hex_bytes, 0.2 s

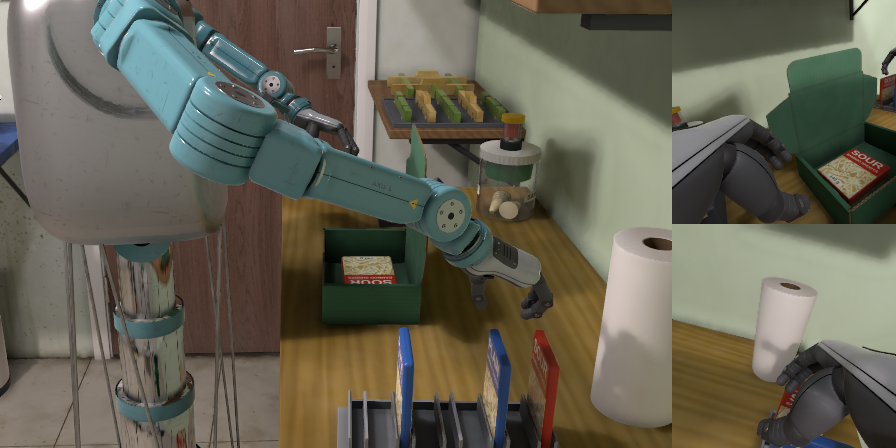R 240 519 1023, 5 89 45, 99 2 -16, 45, tips 15 16 125, 21 77 125, 5 77 125. L -3 520 1636, 11 82 -55, -97 21 11, 44, tips 15 -17 125, 21 -76 125, 4 -76 125. Base. Camera 702, 0 37 93, 100 -1 0

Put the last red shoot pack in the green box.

7119507888417E772A8728008008008008008008008008008008008008008008008B1800800800800800800800800800800800800
